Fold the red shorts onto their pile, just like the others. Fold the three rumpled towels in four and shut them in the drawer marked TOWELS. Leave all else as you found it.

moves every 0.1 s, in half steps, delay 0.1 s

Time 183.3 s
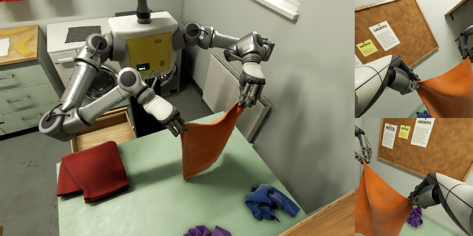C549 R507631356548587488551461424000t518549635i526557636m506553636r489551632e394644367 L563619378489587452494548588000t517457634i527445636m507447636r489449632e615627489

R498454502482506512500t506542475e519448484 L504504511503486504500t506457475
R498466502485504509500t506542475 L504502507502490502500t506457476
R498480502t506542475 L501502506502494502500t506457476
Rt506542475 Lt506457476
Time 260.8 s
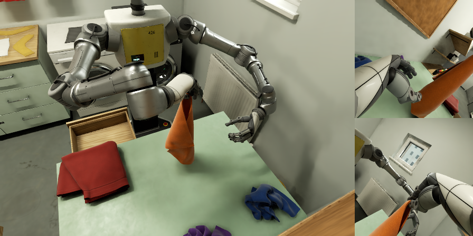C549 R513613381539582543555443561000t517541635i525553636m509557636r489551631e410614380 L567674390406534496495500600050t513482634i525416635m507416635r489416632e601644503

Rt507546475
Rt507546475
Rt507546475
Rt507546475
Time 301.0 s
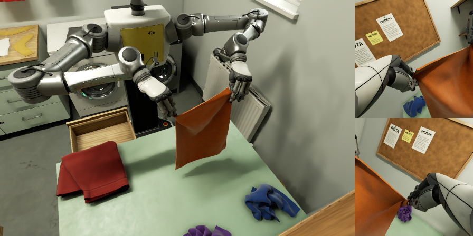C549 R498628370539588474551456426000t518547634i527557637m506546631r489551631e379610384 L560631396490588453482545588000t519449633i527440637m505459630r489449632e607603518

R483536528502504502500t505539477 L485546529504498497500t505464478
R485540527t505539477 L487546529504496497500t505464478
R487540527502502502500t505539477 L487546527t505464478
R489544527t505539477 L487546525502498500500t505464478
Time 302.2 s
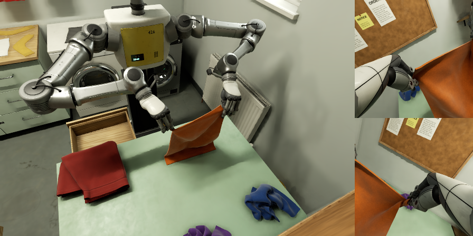C549 R496651373535591478550462423000t518547634i527557637m506546631r489551631e379625384 L559658399491591460480538590000t519449633i527440637m505459630r489449632e607617516

R520528447502500502500t505539477 L521528449504500499500t505464478
R519530451504500501500t505539477 L519530451504500499500t505464478
R517532454t505539477 L518530456504500501500t505464478
R516534458502502502500t505539477 L517532460t505464478e493518463
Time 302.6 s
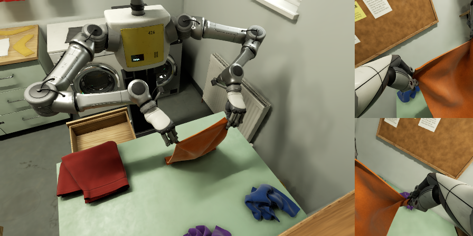C549 R501659361533593481551466421000t518547634i527557637m506546631r489551631e382628384 L563665387491593463480534592000t519449633i527440637m505459630r489449632e606621507

R515534462t505539477e520514498 L515534462502498500500t505464478
R513534465502500502500t505539477 L513536465t505464478
R513534463t505539477 L515534464502500500500t505464478
R513540463t505539477 L513538465502500502500t505464478
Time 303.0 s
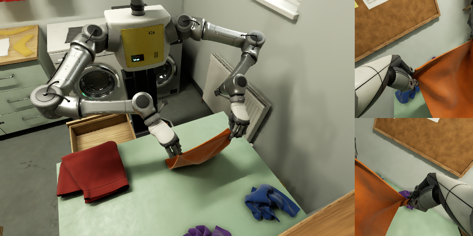C549 R505667352531593483552468421000t518547634i527557637m506546631r489551631e386630383 L567673378490593465479532592000t519449633i527440637m505459630r489449632e604625500

R513538465502500500500t505539477 L513536465t505464478
R513540465t505539477 L514538467502498500500t505464478
R512538465502502502500t505539477 L514540467t505464478
R512540467t505539477 L512540467502500500500t505464478
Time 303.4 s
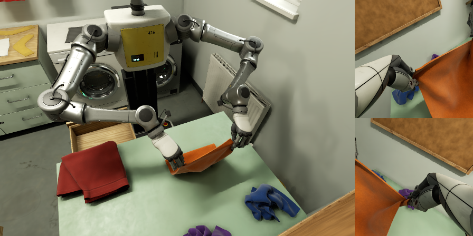C549 R508674345531594485552470420000t518547634i527557637m506546631r489551631e390635383 L570680372489594467479530593000t519449633i527440637m505459630r489449632e602630494

R514538467t505539477e529514501 L514540467t505464478
R514540469502500500500t505539477e529518502 L514538467502500500500t505464478
R512540467502500502500t505539477e533516502 L512540467t505464478
R512542469t505539477 L510540469502498500500t505464478
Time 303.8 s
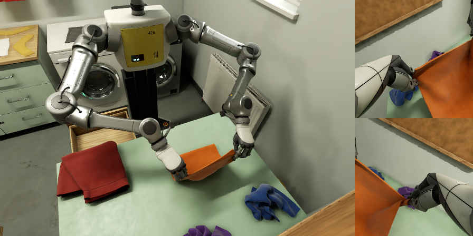C549 R511683338530594485552471420000t518547633i527557637m506546631r489551631e395638384 L573689364489594469479529594000t519449633i527440637m505459630r489449632e599635487

R512540469500500500500t505539477 L513542471502498500500t505464478
R511540471502500500500t505539477 L513540471502500502500t505464478
R509536474t505539477 L511536473502500500500t505464478
R506530478500502502500t505539477 L506528480t505464478
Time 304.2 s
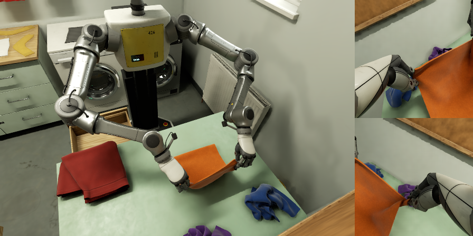C549 R514693330529595488553474419000t518547633i527557637m506546631r489551631e401642384 L576700357488595471479526594000t519449633i527440637m505459630r489449632e595639481

R504522487t505539477 L504520487t505464478
R501508494t505539477 L501510494500500500500t505464478
Rt505539477 Lt505464478
Rt505539477 Lt505464478
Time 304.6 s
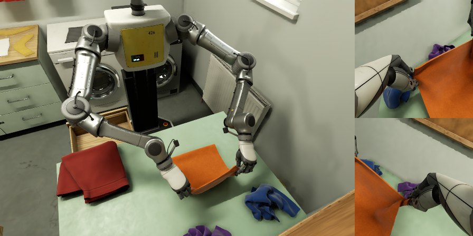C549 R515699327528595488552475419000t518547633i527557637m506546631r489551631e405645385 L578705353489595472479526594000t519449633i527440637m505459630r489449632e592642477

R496498503t505539477 Lt505464478
Rt505539477 Lt505464478
Rt505539477 Lt505464478
Rt505539477 L499496504t505464478
R497490507t505539477 L495490507t505464478
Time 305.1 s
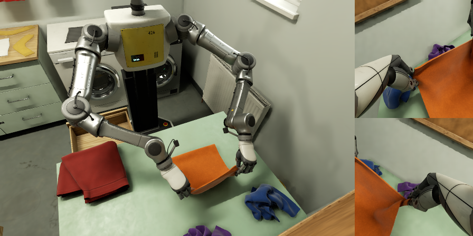C549 R515698327528595488552474419000t518547633i527557637m506546631r489551631e405645385 L578705353489595472479526594000t519449633i527440637m505459630r489449632e592642477

R494482513500500498500t505539477 L494482513t505464478
R489472518t505539477 L491472518498498498500t505464478e508490511
R486468523498500498500t505539477 L490466524t505464478e513482514
R487460527t505539477 L485462527498500500500t505464478
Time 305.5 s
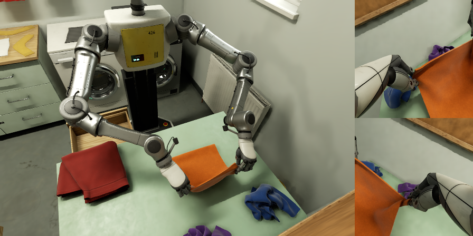C549 R515696329529595488552474419000t518547633i527557637m506546631r489551631e402644385 L577702355489595471478526594000t519449633i527440637m505459630r489449632e593640479

R487460529498500498500t505539477e481482496 L487460529498502500500t505464478
R487458529t505539477e481478496 L485460529498502500500t505464478
R487460529498500498500t505539477e483478495 L485458529498500498500t505464478
R485460529t505539477e483484497 L485458529498500498500t505464478
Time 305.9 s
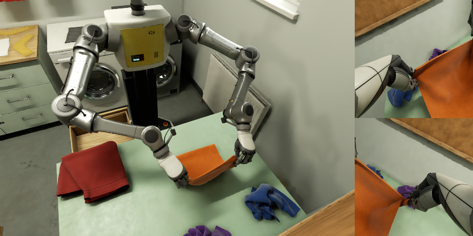C549 R512688334530594486552471419000t518547633i527557637m506546631r489551631e397641384 L575694360489594469479528594000t519449633i527440637m505459630r489449632e597636485

R485460529498498498500t505539477e483484497 L485460529498500500500t505464478
R485460529t505539477 L488460531498500500500t505464478
R485460529498500498500t505539477 L486460531498500500500t505464478
R486458531t505539477 L485458529496500499500t505464478
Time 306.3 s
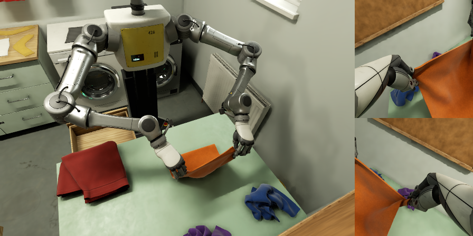C549 R510680340531594484552469420000t518547633i527557637m506546631r489551631e392637384 L572686366490594467478530593000t519449633i527440637m505459630r489449632e600633490

R486458531498500498500t505539477 L486460531t505464478
R485458529t505539477 L486460531498502500500t505464478
R485460529498500498500t505539477 L486460531498500500500t505464478
R486462531t505539477e491480498 L485460529498500500500t505464478
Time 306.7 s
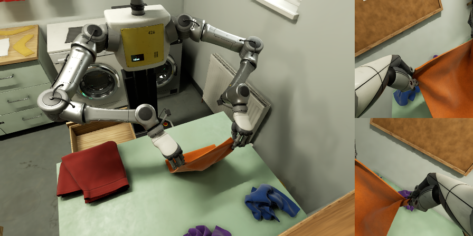C549 R507671346532593482551467421000t518547633i527557637m506546631r489551631e388634383 L570678372490593465479533592000t519449633i527440637m505459630r489449632e603629496

R486462531498500498500t505539477e491478498 L485462529498500498500t505464478
R486460531t505539477 L486458531t505464478
R483458530498500498500t505539477 L486460531498500498500t505464478
R485458529498500498500t505539477 L486458531496500501500t505464478
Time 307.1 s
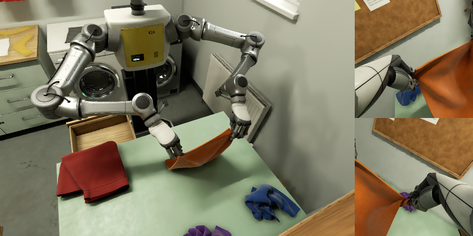C549 R505665351533592481551465421000t518547633i527557637m506546631r489551631e385630383 L568671377491593463479534592000t519449633i527440637m505459630r489449632e604625501

R486458531498500498500t505539477 L485458529496502501500t505464478
R486458531498500498500t505539477 L488458531496500499500t505464478
R486458531496500499500t505539477 L485458529t505464478
R486458531t505539477e494478499 L484458532498500498500t505464478
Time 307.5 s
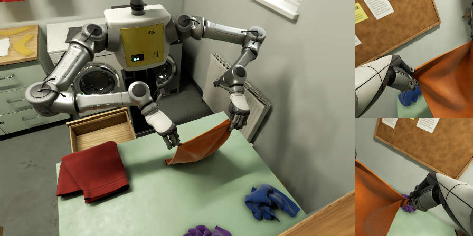C549 R502655358534591479550463422000t518547633i527557637m506546631r489551631e382626383 L565661384491591460479537590000t519449633i527440637m505459630r489449632e606620506

R484460532498500498500t505539477e494476499 L484458532498502498500t505464478
R484462532498500498500t505539477e492478500 L484460532496502499500t505464478
R484464534498500498500t505539477e490480500 L484464534496500501500t505464478
R484464534498500498500t505539477e492480500 L484464534496500501500t505464478e505474524
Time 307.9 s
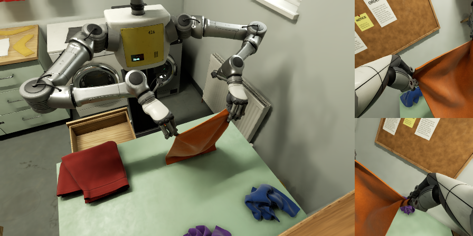C549 R499647364535591477550461423000t518547633i527557637m506546631r489551631e380622383 L562653391492591458480540590000t519449633i527440637m505459630r489449632e607616511

R482468534498500498500t505539477e494486501 L485468536t505464478
R483470536498500498500t505539477e496488501 L483470536498500498500t505464478
R483474538498500498500t505539477e496486501 L481474538t505464478
R483478538t505539477e496486499 L483478538t505464478
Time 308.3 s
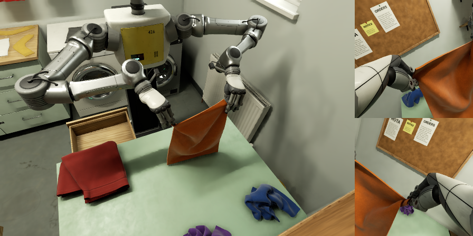C549 R497640371537590475549458424000t518547633i527557637m506546631r489551631e379618384 L559646397492589456480542589000t519449633i527440637m505459630r489449632e607610517

R483480538t505539477e498488500 L483480536t505464478
R484486532t505539477e496490501 L484486532t505464478
R488486523t505539477 L489486525t505464478
R492498514t505539477 L492498514t505464478
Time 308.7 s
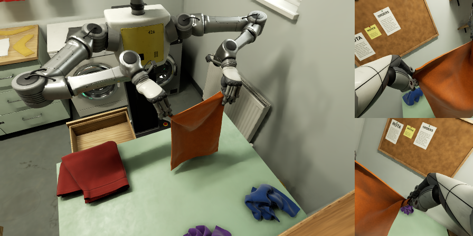C549 R494636378537589474549457424000t518547633i527557637m506546631r489551631e378615384 L556642405493589456480542588000t519449633i527440637m505459630r489449632e607606522

Rt505539477 Lt505464478
Rt505539477 L498498500t505464478
Rt505539477 Lt505464478
R496498503t505539477 Lt505464478
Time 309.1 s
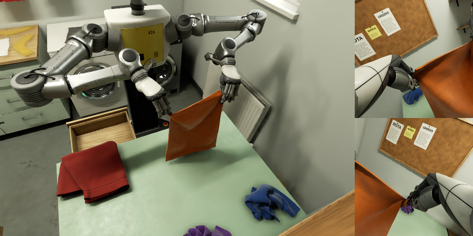C549 R493636379537589474549458424000t518547633i527557637m506546631r489551631e378615384 L555642406492589456480542589000t519449633i527440637m505459630r489449632e607606523

Rt505539477 Lt505464478
Rt505539477 Lt505464478
Rt505539477 Lt505464478
Rt505539477 Lt505464478
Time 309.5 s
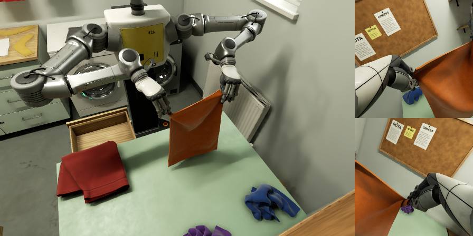C549 R493636380537589474549458424000t518547633i527557637m506546631r489551631e378615384 L555642406492589456480542589000t519449633i527440637m505459630r489449632e607606523

Rt505539477 Lt505464478
Rt505539477 Lt505464478
Rt505539477 Lt505464478
Rt505539477 Lt505464478
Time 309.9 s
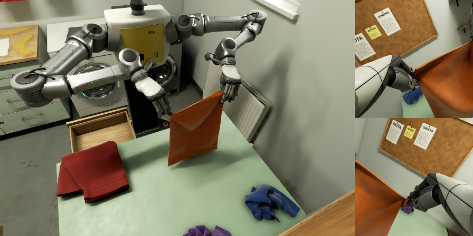C549 R493636380537589474549458424000t518547633i527557637m506546631r489551631e378615384 L556642406492589456480542589000t519449633i527440637m505459630r489449632e607606523

Rt505539477 Lt505464478
Rt505539477 Lt505464478
Rt505539477 Lt505464478
Rt505539477 Lt505464478
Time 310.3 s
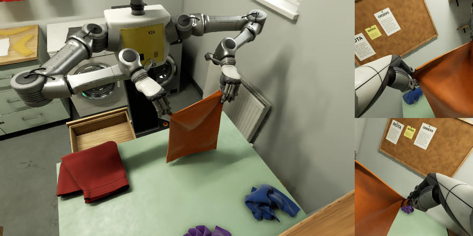C549 R493636380537589474549458424000t518547633i527557637m506546631r489551631e378615384 L556642406492589456480542589000t519449633i527440637m505459630r489449632e607606523

Rt505539477 Lt505464478
Rt505539477 Lt505464478
Rt505539477 Lt505464478
Rt505539477 Lt505464478
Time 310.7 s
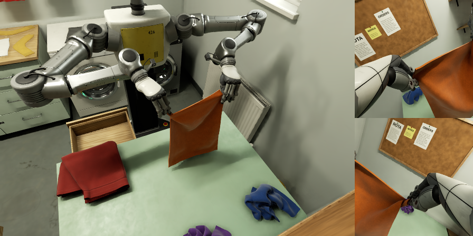C549 R493636380537589474549458424000t518547633i527557637m506546631r489551631e378615384 L556642406492589456480542589000t519449633i527440637m505459630r489449632e607606523

Rt505539477 Lt505464478
Rt505539477 Lt505464478
Rt505539477 Lt505464478
Rt505539477 Lt505464478
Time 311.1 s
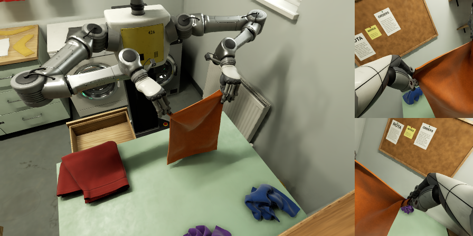C549 R493636380537589474549458424000t518547633i527557637m506546631r489551631e378615384 L556642406492589456480542589000t519449633i527440637m505459630r489449632e607606523

Rt505539477 Lt505464478
Rt505539477 Lt505464478
Rt505539477 Lt505464478
Rt505539477 Lt505464478
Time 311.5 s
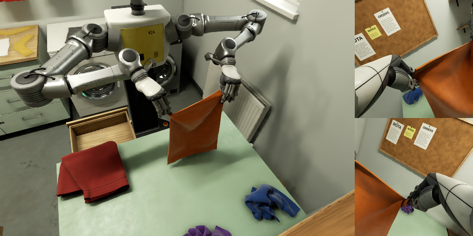C549 R493636380537589474549458424000t518547633i527557637m506546631r489551631e378615384 L556642406492589456480542589000t519449633i527440637m505459630r489449632e607606523

Rt505539477 Lt505464478
Rt505539477 Lt505464478
Rt505539477 Lt505464478
Rt505539477 Lt505464478
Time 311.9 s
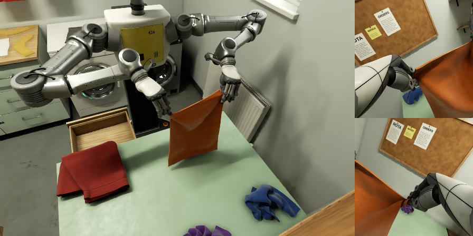C549 R493636380537589474549458424000t518547633i527557637m506546631r489551631e378615384 L556642406492589456480542589000t519449633i527440637m505459630r489449632e607606523

Rt505539477 Lt505464478
Rt505539477 Lt505464478
Rt505539477 Lt505464478
Rt505539477 Lt505464478
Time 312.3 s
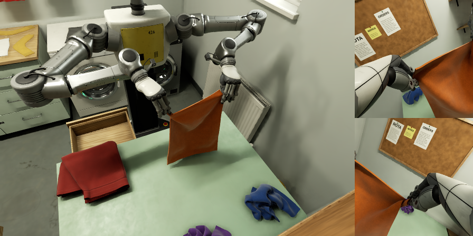C549 R493636380537589474549458424000t518547633i527557637m506546631r489551631e378615384 L556642406492589456480542589000t519449633i527440637m505459630r489449632e607606523

Rt505539477 Lt505464478
Rt505539477 Lt505464478
Rt505539477 Lt505464478
Rt505539477 Lt505464478
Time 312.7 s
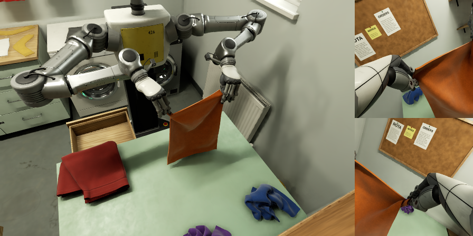C549 R493636380537589474549458424000t518547633i527557637m506546631r489551631e378615384 L556642406492589456480542589000t519449633i527440637m505459630r489449632e607606523

Rt505539477 Lt505464478
Rt505539477 Lt505464478
Rt505539477 Lt505464478
Rt505539477 Lt505464478
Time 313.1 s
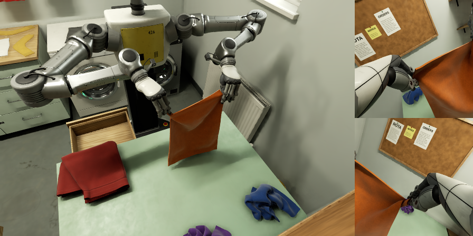C549 R493636380537589474549458424000t518547633i527557637m506546631r489551631e378615384 L556642406492589456480542589000t519449633i527440637m505459630r489449632e607606523

Rt505539477 Lt505464478
Rt505539477 Lt505464478
Rt505539477 Lt505464478
Rt505539477 Lt505464478
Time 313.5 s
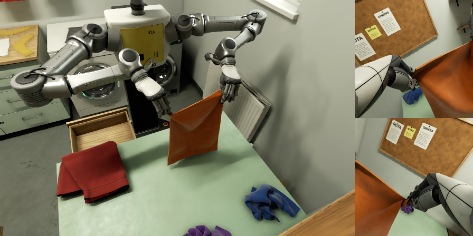C549 R493636380537589474549458424000t518547633i527557637m506546631r489551631e378615384 L556642406492589456480542589000t519449633i527440637m505459630r489449632e607606523

Rt505539477 Lt505464478
Rt505539477 Lt505464478
Rt505539477 Lt505464478
Rt505539477 Lt505464478
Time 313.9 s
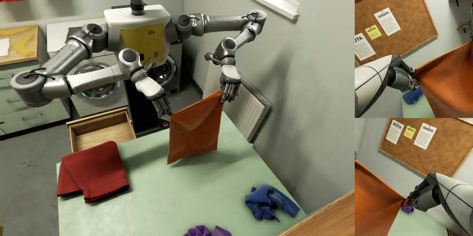C549 R493636380537589474549458424000t518547633i527557637m506546631r489551631e378615384 L556642406492589456480542589000t519449633i527440637m505459630r489449632e607606523

Rt505539477 Lt505464478
R499506496t505539477 L499504496t505464478
R504514489t505539477 L504514489t505464478
R508524480t505539477 L508524480t505464478
